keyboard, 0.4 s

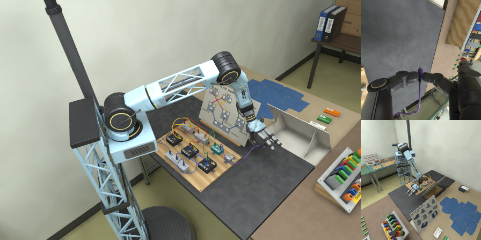R 364 1224 1097, 33 79 -52, 59 -60 -55, 5, tips 0 -16 158, 30 102 174, 0 12 161, -30 94 176. Camera 1393, -7 66 75, 99 11 0

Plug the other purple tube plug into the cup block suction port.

> a97 f16 w30 k8 q13 j23 x5
